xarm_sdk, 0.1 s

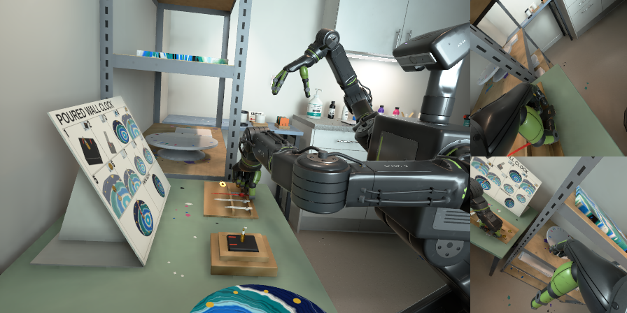R 279 -412 1150, 0 0 -100, 100 0 0, 96, tips 15 -12 123, 21 106 124, 4 106 125, -13 107 122, -28 104 102. L 423 -162 841, 0 0 -100, -6 100 0, 18, tips 16 -24 106, 17 -70 107, 6 -44 75, -10 -40 66, -22 -39 60. Base. Camera 542 734 1181, -7 -97 -24, -99 5 9
right.set_servo_cartesian([278.5, -411.8, 1149.8, -180.0, -0.1, 90.0])
right.set_gripper_position(850)
right.move_thumb(15.0, -12.0, 123.1)
right.move_index(21.1, 105.6, 124.2)
right.move_middle(4.0, 106.3, 125.3)
right.move_ring(-12.5, 106.7, 121.6)
right.move_little(-28.1, 104.3, 102.2)
left.set_servo_cartesian([423.2, -161.9, 841.3, -179.8, -0.2, -176.4])
left.set_gripper_position(163)
left.move_thumb(16.5, -23.6, 106.0)
left.move_index(17.1, -70.4, 107.2)
left.move_middle(6.1, -43.6, 74.6)
left.move_ring(-9.9, -40.1, 66.5)
left.move_little(-21.6, -39.1, 60.0)
base.move(0.0, 0.0, 0.0)

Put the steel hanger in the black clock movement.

right.set_servo_cartesian([278.6, -411.9, 1149.9, -180.0, 0.0, 90.0])
left.set_servo_cartesian([423.2, -161.8, 840.7, -179.9, -0.2, -176.4])
left.set_gripper_position(120)
left.move_thumb(17.5, -28.6, 107.0)
left.move_index(17.1, -66.4, 108.1)
left.move_middle(6.1, -43.4, 75.0)
left.move_ring(-9.9, -40.1, 66.6)
left.move_little(-21.4, -39.1, 60.1)
base.move(0.0, 0.1, 0.0)
